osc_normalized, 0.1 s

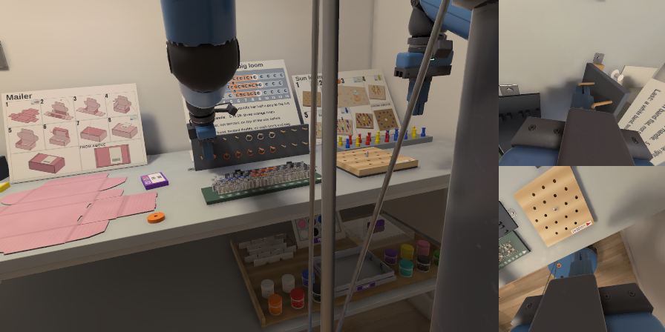R 435 -187 163, 14 0 -99, 0 -100 0, 2. L 591 332 51, 42 7 -90, 86 28 42, 2. Base. Camera -223 172 250, 96 5 -28, 2 -100 -8

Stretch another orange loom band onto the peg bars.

[0.000, 0.000, 0.000, 0.000, 0.000, 0.000, 0.88, -0.028, -0.007, 0.008, 0.000, 0.000, 0.000, 0.88, 0.000, 0.000, 0.000]
